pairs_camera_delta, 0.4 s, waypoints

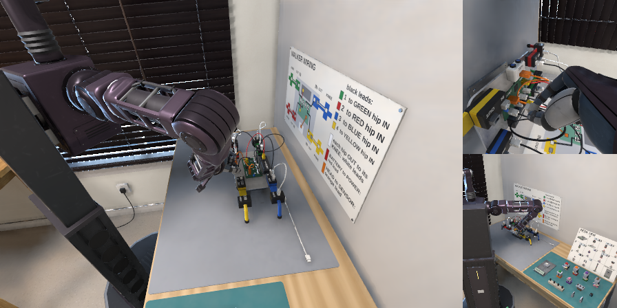R 21 50 764, 79 34 51, -24 -60 76, 2, tips 13 29 104, 13 49 105, 6 38 53, -9 36 47, -18 35 42. Base. Camera 646, -8 -80 -60

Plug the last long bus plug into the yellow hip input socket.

position x=+9 y=+16 z=+15 rotation rx=+0.0 ry=+8.4 rz=-0.3 grip=-2 thumb thumb_x=+3 thumb_y=+20 thumb_z=-8 index index_x=+4 index_y=-20 index_z=-9 middle middle_x=+0 middle_y=+0 middle_z=+0 ring ring_x=+0 ring_y=-1 ring_z=+1 little little_x=+1 little_y=-1 little_z=+1 | base forward=+0 left=+0 turn_left=+0.0
